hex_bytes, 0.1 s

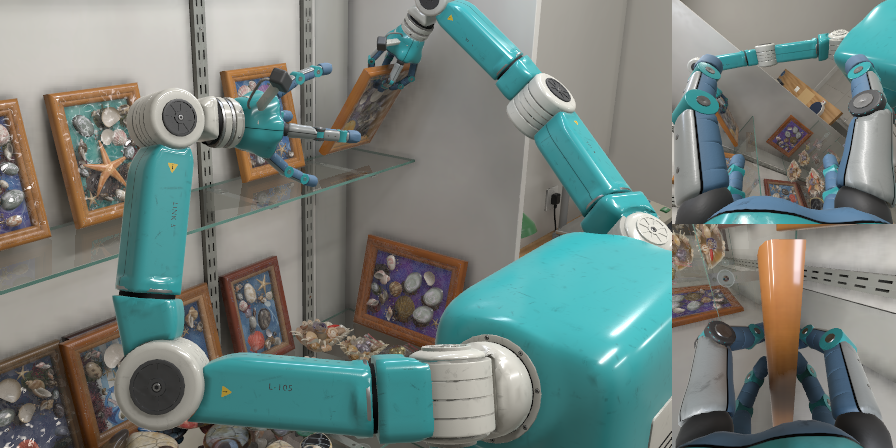R 95 232 1596, -45 80 39, 2 -42 91, 24, tips 0 -24 121, 13 0 120, 0 13 119, -25 0 121. L -24 202 985, 78 15 60, 61 2 -79, 126, tips 0 73 123, 73 0 123, 0 -73 123, -73 0 123. Camera 837, 0 32 95, 100 -1 0

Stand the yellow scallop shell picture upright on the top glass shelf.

80280380F800800800ECD800800800800800800800800800800800800800800800800800800000800800800800800800800800800800800800
